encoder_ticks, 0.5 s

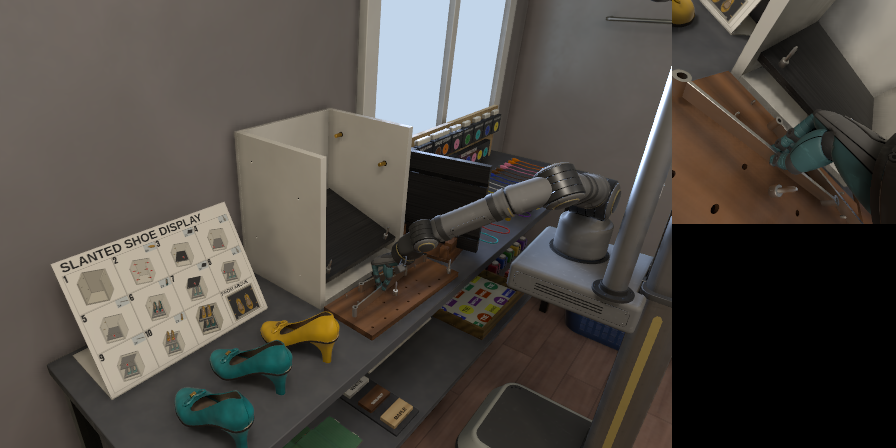R joints -89 64 -49 84 19 29 56, 433 392 48, 0 0 -100, 100 -6 0, 0, tips 12 32 105, 20 42 105, 6 44 105. Torso joints 573. Base. Camera -153 1293 773, 57 -69 -45, -76 -65 2
1040,2780,1485,3005,2261,2375,2680,0,12,32,105,20,42,105,6,44,105,573,0,0,2048

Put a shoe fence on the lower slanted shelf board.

1044,2716,1418,3024,2212,2364,2639,0,15,50,98,18,34,103,4,38,102,573,0,0,2048
